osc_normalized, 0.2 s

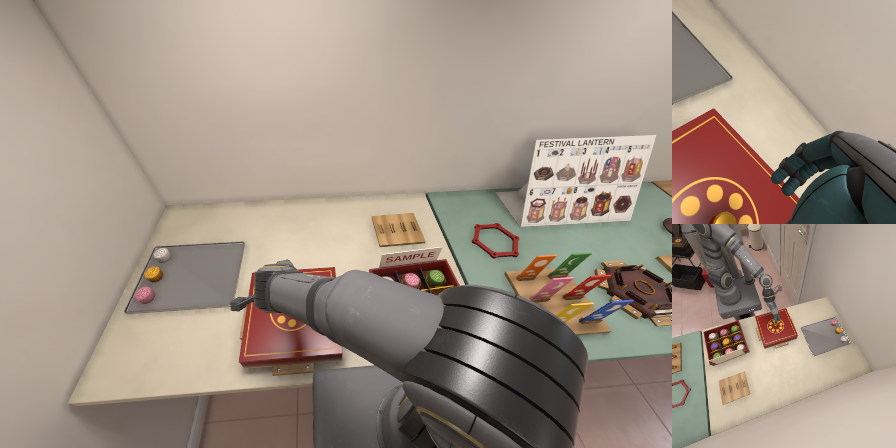R 341 242 166, -1 0 -100, 100 0 -1, 36, tips 13 15 105, 20 64 105, 6 64 105. Base. Head -5 48. Camera 18 153 732, 67 -5 -74, -8 -100 0

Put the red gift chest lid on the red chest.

[-0.002, 0.002, 0.000, 0.000, 0.000, 0.000, 0.10, 0.000, 0.000, 0.000, 0.000, 0.000, 0.000, 0.000, 0.000, 0.000, 0.000, 0.000, 0.000, 0.000, 0.000]
